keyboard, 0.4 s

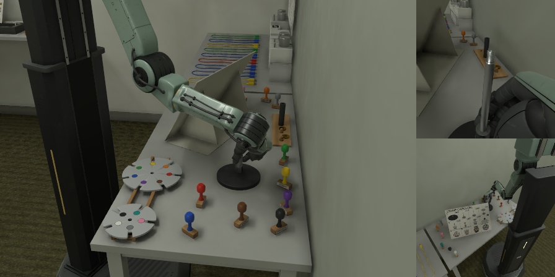R 96 649 1082, -36 86 35, 69 0 73, 13, tips 18 41 148, 31 73 150, 8 73 149, -13 49 74. Base. Camera 728, 0 47 88, 100 0 0

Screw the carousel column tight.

> a2 e37 x13 ring 0 1 -4
